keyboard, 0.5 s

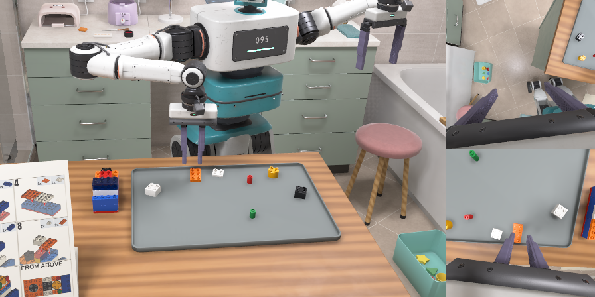R -53 774 1356, 0 100 0, -100 0 -6, 33. L 501 542 1601, 0 100 0, -87 0 -49, 128. Base. Camera 838, 2 48 88, 100 -5 0

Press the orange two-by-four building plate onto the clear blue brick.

R> d10 f12 w7
